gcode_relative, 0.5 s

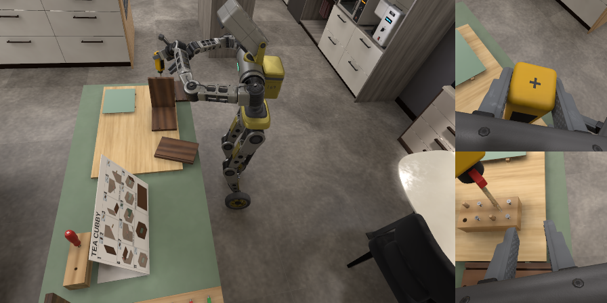R 494 -262 991, 71 23 -67, 31 -95 0, 30. L 554 -201 1127, 63 -50 -59, -63 -78 -1, 42. Base. Camera 317 1230 2019, -11 -63 -77, -99 5 11

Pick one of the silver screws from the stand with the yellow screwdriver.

T2 G91 G1 X-0.7 Y-1.5 Z-11.8 A-0.7 B0.1 C0.0 S31.9
